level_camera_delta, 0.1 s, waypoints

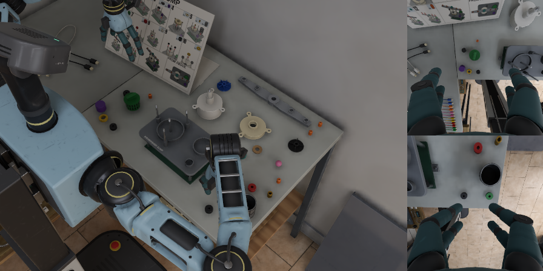R 46 1072 589, -1 100 0, 75 0 -66, 44, tips 19 -29 132, 19 31 132, -19 31 132, -19 -31 132. L -255 934 1034, 0 100 0, 73 0 -68, 112, tips 19 66 131, 19 -66 131, -19 -66 131, -19 66 131. Base. Camera 1230, 0 81 59, 100 0 0

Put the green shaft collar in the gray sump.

R510560470500503500496t500501499i500498500m500498500r500502500 L500500499 B501500500
